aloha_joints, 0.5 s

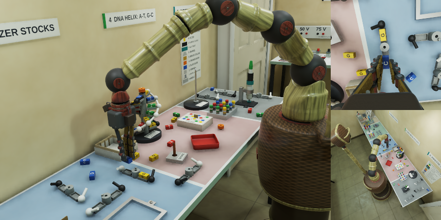R joints -27 40 19 66 0 55 -128, 678 330 81, 0 0 -100, 43 90 0, 17. Torso joints 167. Base. Camera 291 1211 603, 24 -91 -35, -97 -23 -5
[-0.469, 0.704, 0.332, 1.148, 0.002, 0.953, -2.226, 0.13, 0.167, 0.000, 0.000, 0.000]

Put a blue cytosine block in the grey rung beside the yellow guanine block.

[-0.470, 0.711, 0.339, 1.150, 0.001, 0.939, -2.309, 0.09, 0.168, 0.000, 0.000, 0.000]
